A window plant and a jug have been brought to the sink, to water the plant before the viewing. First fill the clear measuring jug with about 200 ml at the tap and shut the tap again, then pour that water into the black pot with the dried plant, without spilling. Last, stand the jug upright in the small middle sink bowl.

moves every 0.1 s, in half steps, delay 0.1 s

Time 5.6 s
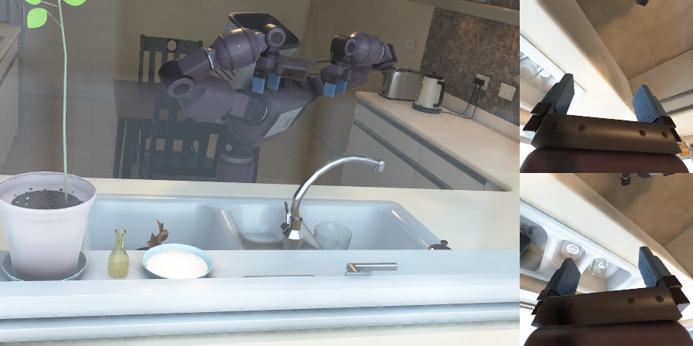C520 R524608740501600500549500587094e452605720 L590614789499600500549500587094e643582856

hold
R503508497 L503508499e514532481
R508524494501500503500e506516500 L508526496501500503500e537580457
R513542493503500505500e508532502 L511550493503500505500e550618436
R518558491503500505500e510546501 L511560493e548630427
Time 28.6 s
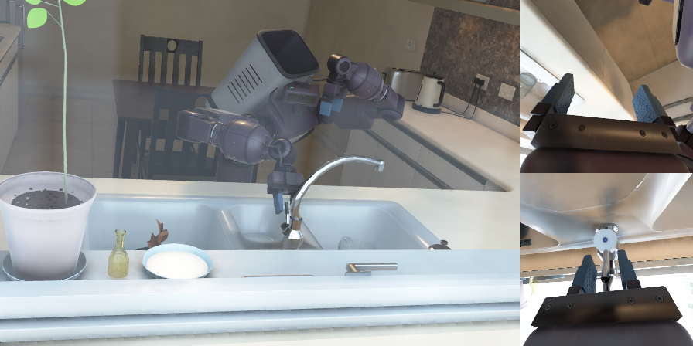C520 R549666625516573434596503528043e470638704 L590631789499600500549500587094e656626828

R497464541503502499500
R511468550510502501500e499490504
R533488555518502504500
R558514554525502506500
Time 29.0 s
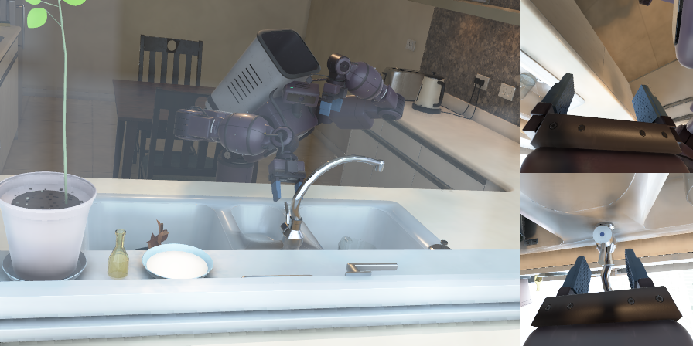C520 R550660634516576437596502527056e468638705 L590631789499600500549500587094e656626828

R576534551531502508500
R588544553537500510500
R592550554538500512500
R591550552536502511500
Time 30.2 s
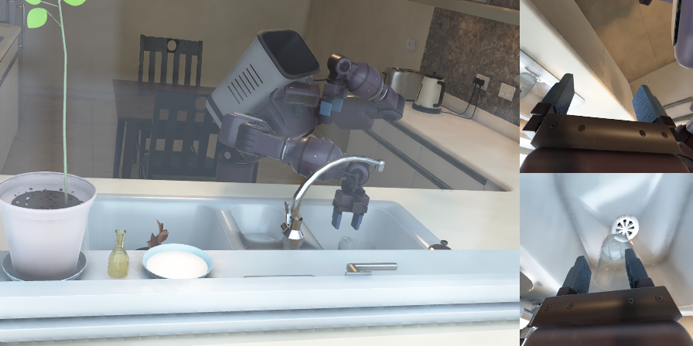C520 R600689660498600498596502526056e519638691 L590631789499600500549500587094e656626828

R508508501
hold
R500500500
hold
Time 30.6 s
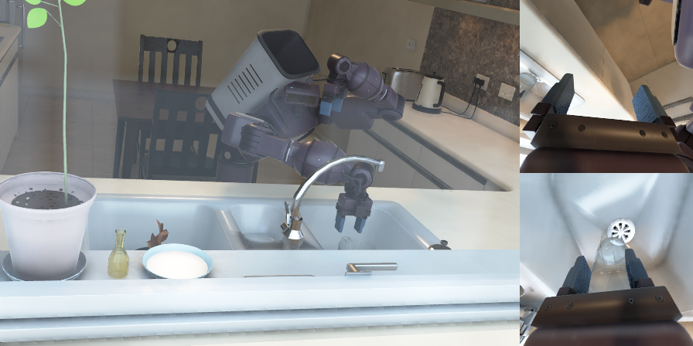C520 R602690660498600500596502527056e523639691 L590631789499600500549500587094e656626828

hold
R500506500496500499500
R501516498491500495500
R501530498483498493500
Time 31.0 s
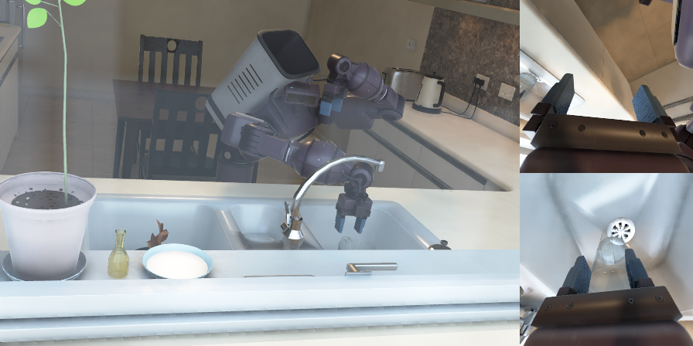C520 R602691660499600498596502526056e522639691 L590631789499600500549500587094e656626828

R501538496478498491500
R501546496473498492500
R500548494473500492500
R501546496475500492500
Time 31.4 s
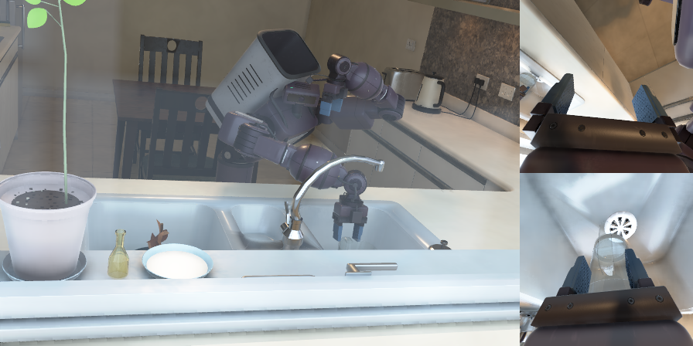C520 R603700659505598481596500527056e519639690 L590631789499600500549500587094e656626828

R501540496479500493500
R501530498485500495500
R501520498490500497500
R500510500
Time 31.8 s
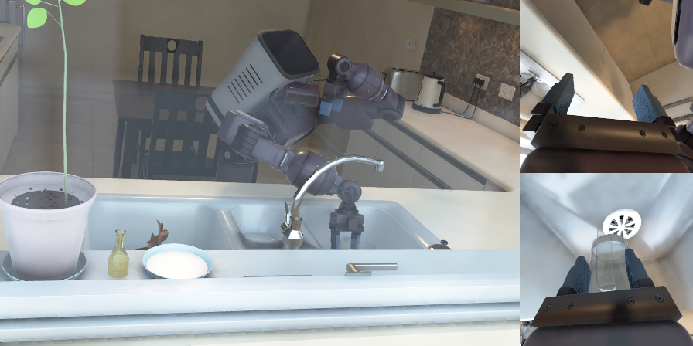C520 R603708658509594467596500527056e518640690 L590631789499600500549500587094e656626828

hold
hold
R500500500500500500460
R500500500500500500460
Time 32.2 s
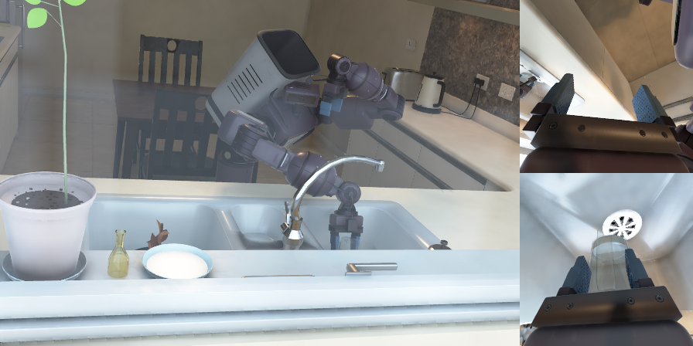C520 R603708659509594467596500527056e518640690 L590631789499600500549500587094e656626828

R500500500500500500460
hold
R500500500500500500460
R500500500500500500461
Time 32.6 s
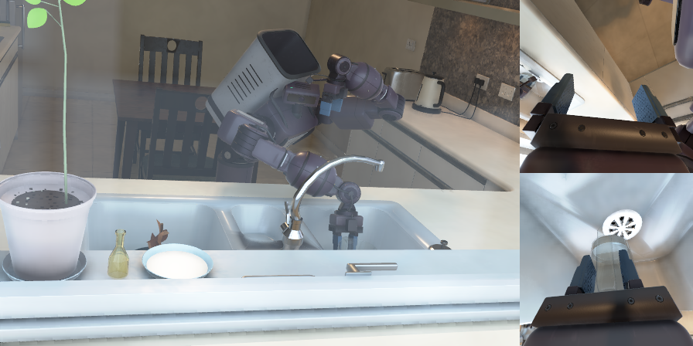C520 R603708659509594467596500527032e518640690 L590631789499600500549500587094e656626828

hold
hold
hold
hold
